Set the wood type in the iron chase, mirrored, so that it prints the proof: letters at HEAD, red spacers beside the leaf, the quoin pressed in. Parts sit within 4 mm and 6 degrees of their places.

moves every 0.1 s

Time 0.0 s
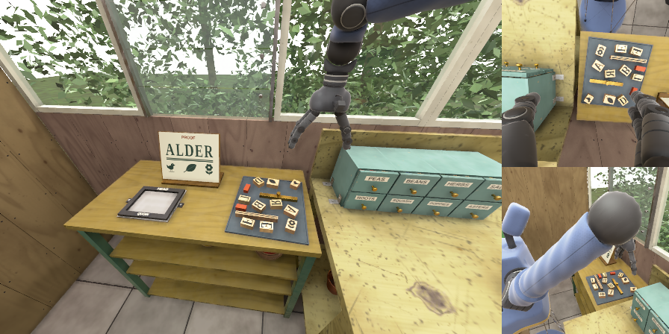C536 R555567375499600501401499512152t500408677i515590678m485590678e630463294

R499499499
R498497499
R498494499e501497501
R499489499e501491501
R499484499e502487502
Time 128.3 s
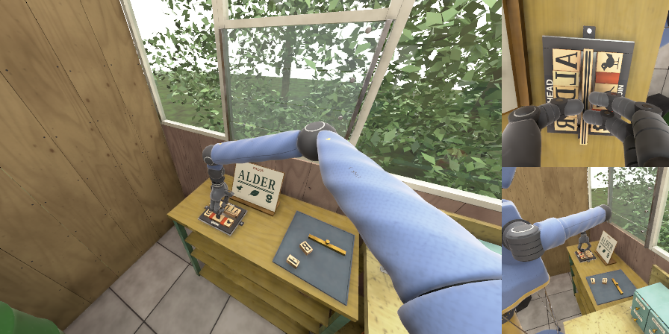C536 R457686406499600500452500412003t500485659i515514661m485507658e550560362

R499500499501500500500
R499502499502501500500
R500503499502501500500
R500504499502501501500
R500504499501500502500
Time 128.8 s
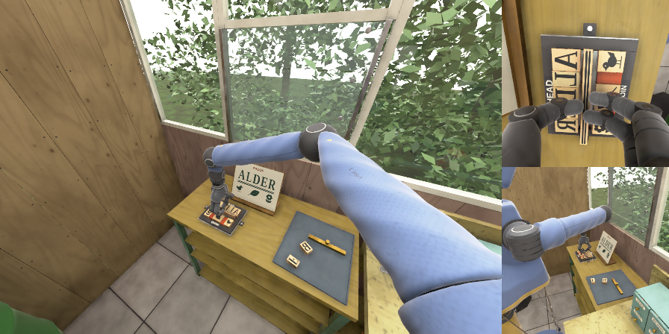C536 R457688406498600503451502413003t500485659i515514661m485507658e551561362

R500504498501500502500
R500504498501500502500
R500504499501500502500
R500502499
R501500498
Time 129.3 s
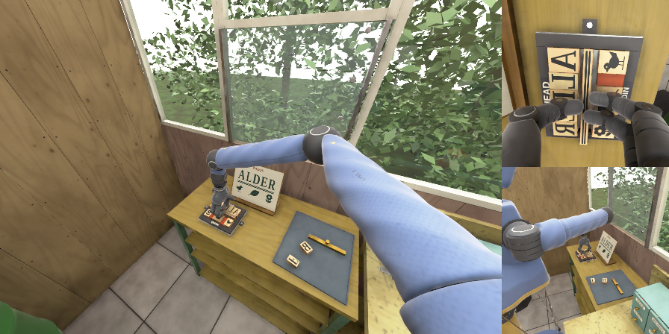C536 R457690406495600505451502413003t500485659i515514661m485507658e554564362

R501500498500500499500
R499501499499500498500
R498501499498500497500
R498501500498500496500
R498502500499500497500
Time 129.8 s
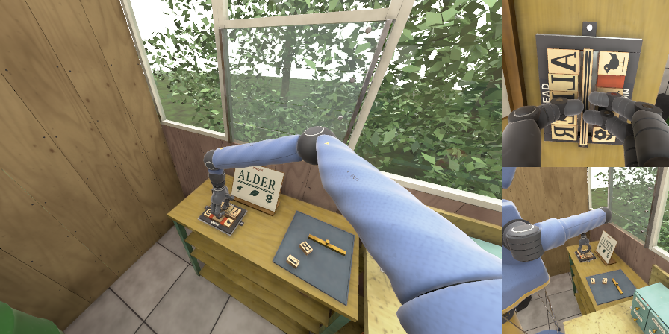C536 R457691406499600502451501413003t500485659i515514661m485507658e550564362

R498503499
R500503499
R500502499
R499501499
R499500499
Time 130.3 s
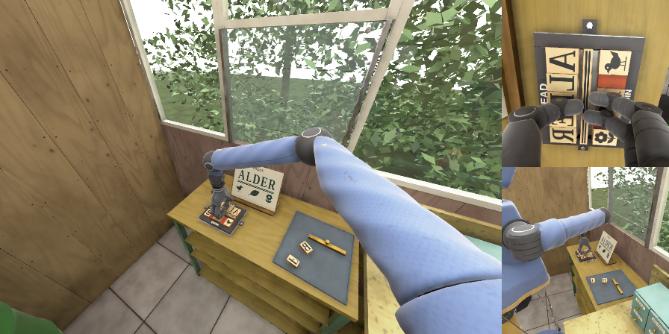C536 R457693406500600502451502413003t500485659i515514661m485507658e548565362

hold
hold
Rt500502498i500497498
R499499499t500500499i500500501e496499500
R499498499t500498500i500502500m500502500
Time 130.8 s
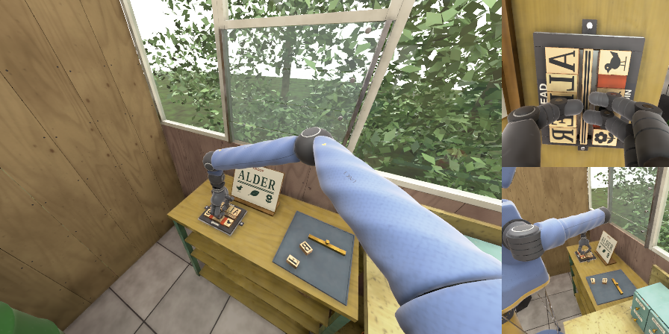C536 R457693406500600502451501413003t500485659i515514661m485507658e548565362

R499497499t500497500i500503500m500503500
R500495499i500504500m500504500
R500492500i500502500m500505501
R499491499i500500499m500505501
R499491499m500504501
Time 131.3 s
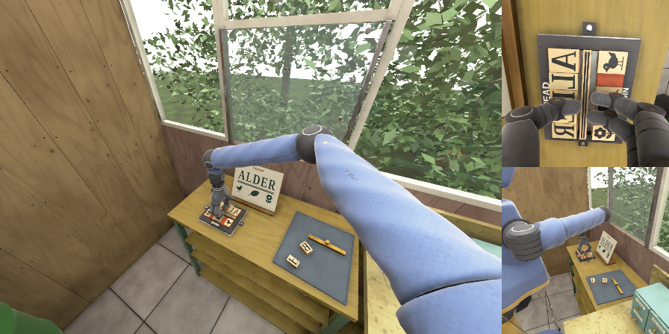C536 R457690406500600502451502413011t500482659i515517660m485513659e548563362

R500494499i500499499m500503501
R500497499i500499500
Rt500501500m500501501
hold
R500498499t500497500i500503500m500504501
R503489498m500504500
R510480496i500503500
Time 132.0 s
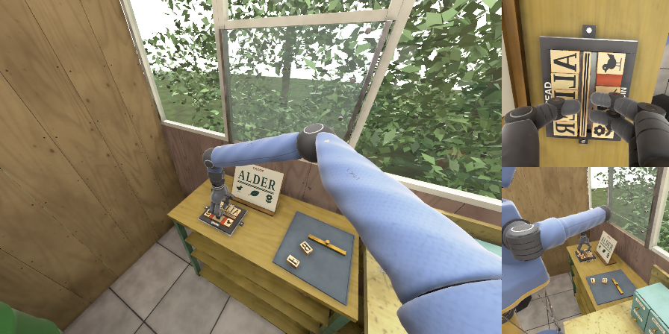C536 R458688406500600502451502413015t500480659i515518660m485518660e550561362

R527478490
R543481484499500500500
R554487481499501500500e555489497
R558494479498501500500e558492495
R559498479498501500500e559496491
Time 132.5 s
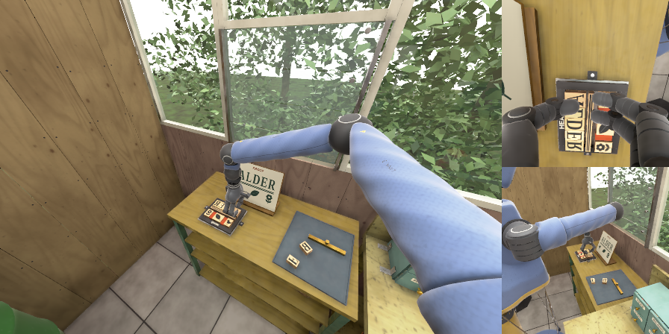C536 R481681398500600502450501413018t500479659i515519660m485519660e576555361

R559499479e558497489
R558500478498501500500e556499486
R558497480
R559501478
R558497479499501500500
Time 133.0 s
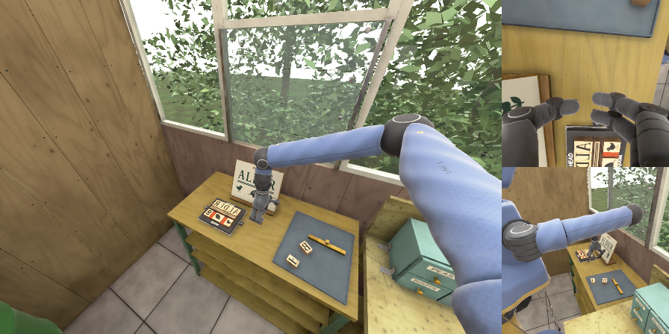C536 R514679386499600501449500414018t500479659i515519660m485519660e608551352

R558499479498501500500e551495476
R558499479
R557498480
R558500479499501499500
R558499479498501500500e547499465
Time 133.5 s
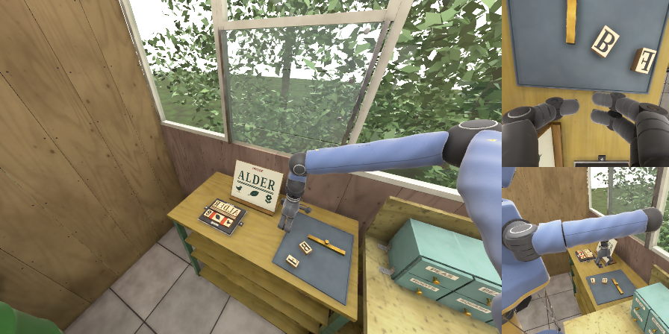C536 R546680375499600499448499415018t500479659i515519660m485519660e637550336

R558499479498501500500e547497462
R558499479e545498460
R557499479499501500500e544500457
R555503480e539503458
R549507482e534505461
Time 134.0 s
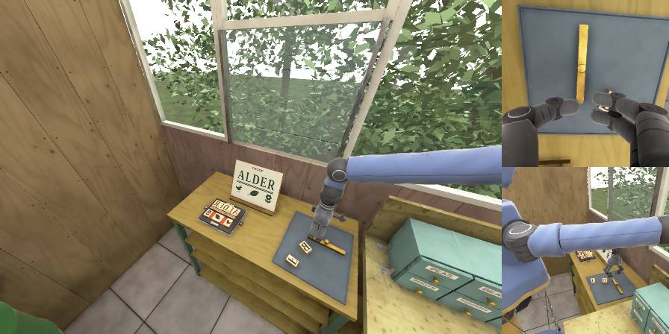C536 R578681364498600497447497416018t500479659i515519660m485519660e662549313

R534512487e520507475
R519514492
R507508497
hold
R499499499
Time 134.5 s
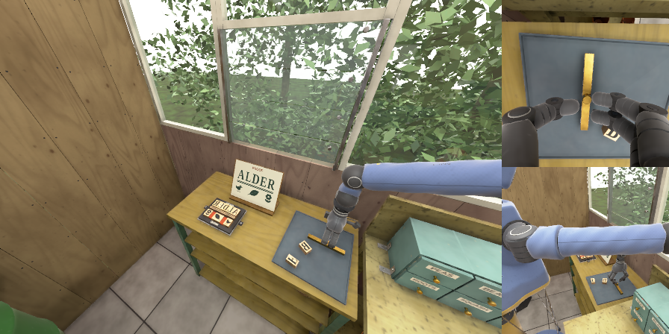C536 R589685361498600497446496416018t500479659i515519660m485519660e667550305

hold
R499500499
R498506499
R498512499
R498512499
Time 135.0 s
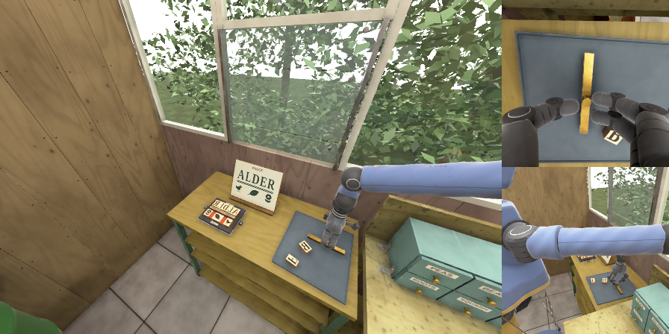C536 R589689361498600497447496416018t500479659i515519660m485519660e667552306

R498509500
R499507499
R499505498
hold
hold
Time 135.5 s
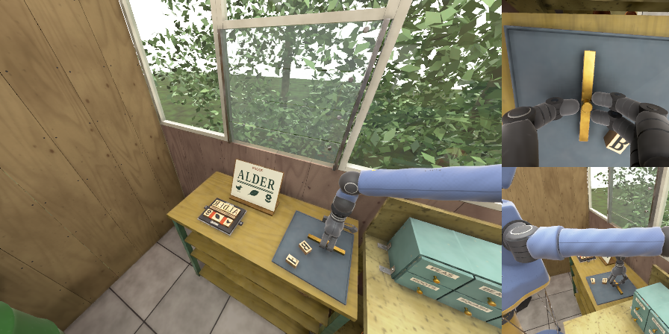C536 R589693360498600497446497416018t500479659i515519660m485519660e667555307

hold
Rt500506500i500495500m500495500
hold
Rt500506500i500495500m500495500
Rt500499500i500495500m500495500
Ri500495500m500495500
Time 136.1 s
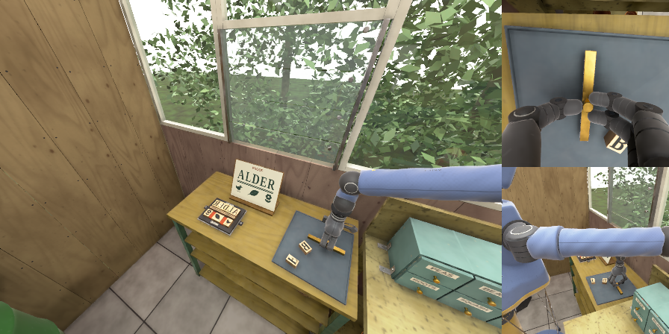C536 R589693360498600497446497416008t500484659i515514660m485514660e667555307

Rt500499499i500499499m500500499
Rt500506497i500498498m500498498
Rt500511494i500495496m500495497
Rt500513493i500491495m500492496
Rm500491495
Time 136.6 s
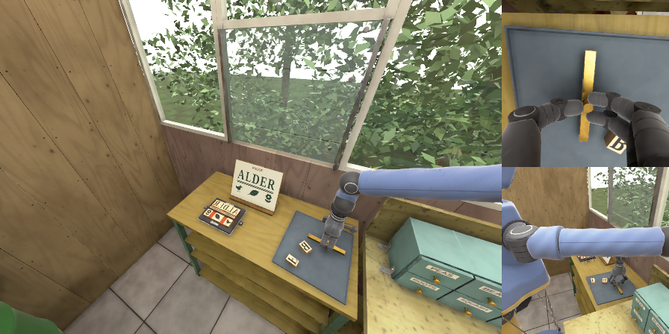C536 R589693360498600497446497416003t500487657i515512659m485512659e667555307

Rt500510494i500490495m500491495
Rt500510494
R499492500m500491496
R499482500
R490473501
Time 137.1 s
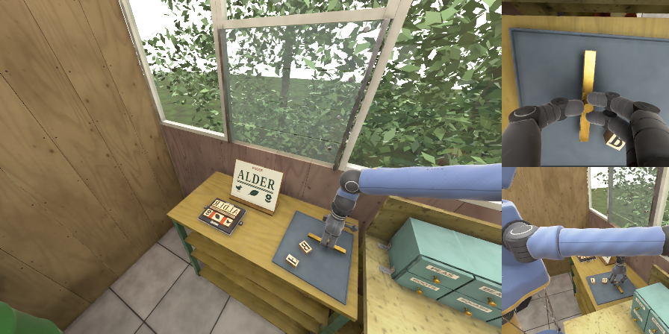C536 R589690360498600497446497416002t500487657i515511659m485512659e667553306

R474468504e489485513
R458471508e477486527
R446482511e469492536
R441493511499499500500e463500540
R440496512e459504540
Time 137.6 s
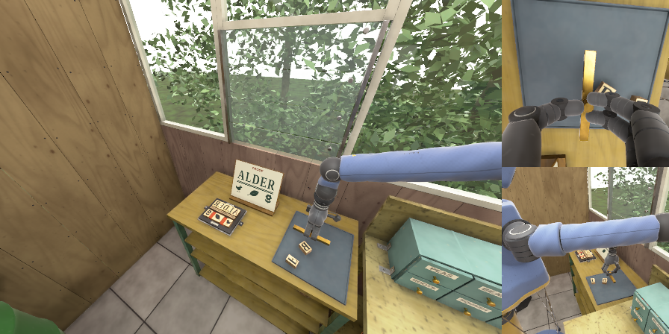C536 R566679365498600497447496415002t500487657i515511659m485512659e653548321

R441498511500499500500e458504538
R440498510e456503536
R440497511501499500500e454503534
R439498511e452506532
R439498511500499501500e451506529
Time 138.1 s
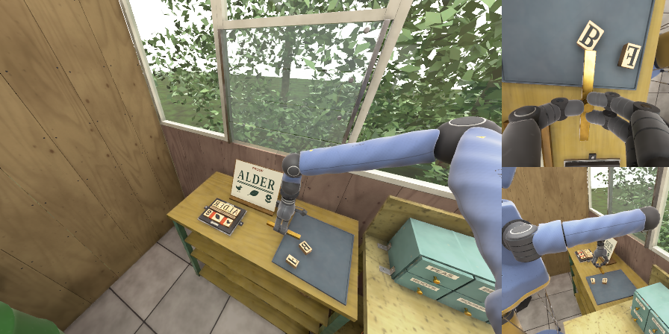C536 R533679372499600497448497415002t500487657i515511659m485512659e627550342

R440498511500499501500
R441498512501499500500
R440498511501499500500
R440498511e448506519
R439498511501499501500e446504517
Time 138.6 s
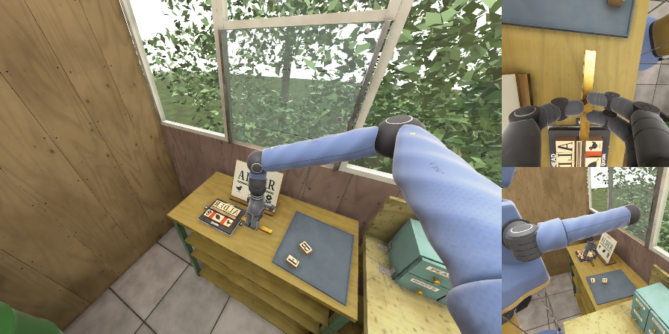C536 R501679379499600496450496414002t500487657i515511659m485512659e598552356

R439497511e446505514
R440497512501499500500e444506512
R441500511500498500500
R440497512e444504507
R441502510e444506505
